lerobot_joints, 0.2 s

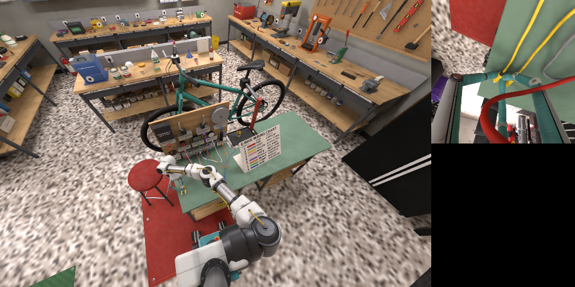R joints 68 -13 -98 43 98 -93 148, 456 123 14, -47 -10 -88, 2 -99 10, 5, tips 0 -19 198, 3 1 201, -5 0 200. Torso joints 486. Base. Camera 13 -23 1165, 57 -17 -80, -30 -95 0
{"j1.pos": 68.1, "j2.pos": -12.7, "j3.pos": -97.9, "j4.pos": 43.5, "j5.pos": 98.1, "j6.pos": -93.2, "j7.pos": 147.5, "grip.pos": 3, "thumb_x.pos": 0.0, "thumb_y.pos": -18.6, "thumb_z.pos": 198.1, "index_x.pos": 2.6, "index_y.pos": 1.0, "index_z.pos": 200.6, "middle_x.pos": -4.6, "middle_y.pos": 0.2, "middle_z.pos": 200.4, "t1.pos": 486.0, "forward.pos": 0.0, "left.pos": 0.0, "turn_left.pos": 0.0}

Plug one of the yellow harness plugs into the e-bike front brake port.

{"j1.pos": 69.4, "j2.pos": -10.1, "j3.pos": -97.3, "j4.pos": 48.6, "j5.pos": 98.5, "j6.pos": -93.7, "j7.pos": 149.5, "grip.pos": 11, "thumb_x.pos": 0.0, "thumb_y.pos": -6.7, "thumb_z.pos": 195.1, "index_x.pos": -18.4, "index_y.pos": -10.0, "index_z.pos": 190.6, "middle_x.pos": 16.4, "middle_y.pos": -9.8, "middle_z.pos": 190.4, "t1.pos": 486.0, "forward.pos": 0.0, "left.pos": 0.0, "turn_left.pos": 0.0}
